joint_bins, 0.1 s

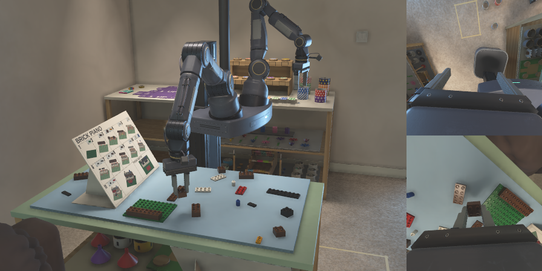R joints 70 43 -7 75 0 44 -39, 198 -696 102, 0 0 -100, -58 -81 0, 30. L joints 25 -9 20 132 -20 56 7, 272 264 317, 0 0 -100, 0 -100 0, 110. Torso joints 581. Base. Camera 987 -1705 719, -53 79 -31, 83 55 -3

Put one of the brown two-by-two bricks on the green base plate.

137 131 125 120 135 133 137 45 128 128 128 128 128 128 128 255 128 128 128 128
